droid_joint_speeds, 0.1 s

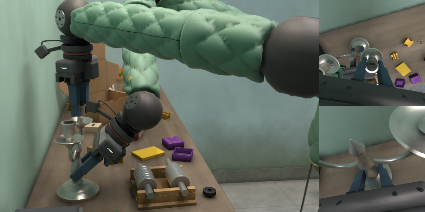R joints -56 142 41 118 51 -67 116, 810 -257 51, 66 -30 -69, -42 -91 0, 30. L joints 102 -5 -90 69 -79 93 -157, 780 -310 184, 0 0 -100, -77 -63 0, 26. Torso joints 507. Base. Camera 1060 518 436, -50 -82 -27, -86 51 2

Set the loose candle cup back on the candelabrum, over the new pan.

[0.00, 0.00, 0.00, 0.00, 0.00, 0.00, 0.00, 0.78, 0.01, 0.00, -0.02, 0.00, 0.02, -0.01, 0.52, 0.63, 0.000, 0.000, 0.000, 0.00]
